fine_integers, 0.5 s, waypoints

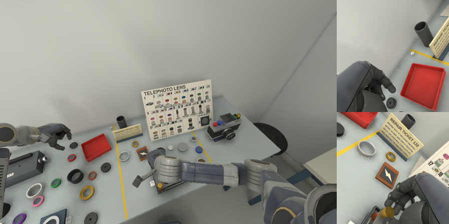R 382 25 73, 0 -1 -100, 92 38 0, 11, tips 14 33 124, 24 61 125, 5 56 124, -10 43 56, -22 42 51. L 482 398 193, 0 0 -100, -99 17 0, 21, tips 15 -22 125, 15 -72 126, 6 -44 74, -10 -40 66, -21 -39 60. Base. Camera 114 -8 702, 70 -8 -71, -11 -99 0
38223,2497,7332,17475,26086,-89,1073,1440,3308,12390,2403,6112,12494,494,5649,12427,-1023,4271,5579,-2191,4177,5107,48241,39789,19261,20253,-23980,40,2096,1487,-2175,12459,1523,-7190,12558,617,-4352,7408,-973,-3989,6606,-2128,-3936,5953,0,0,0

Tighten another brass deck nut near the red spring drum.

38234,2621,7439,17477,26087,-95,3058,1465,2264,12422,2419,7080,12533,538,6991,12448,-1023,4071,5829,-2191,4127,5307,48240,39796,19254,20252,-23979,41,2120,1490,-2221,12437,1502,-7199,12554,588,-4341,7367,-977,-3981,6607,-2105,-3938,5957,-15,39,-1
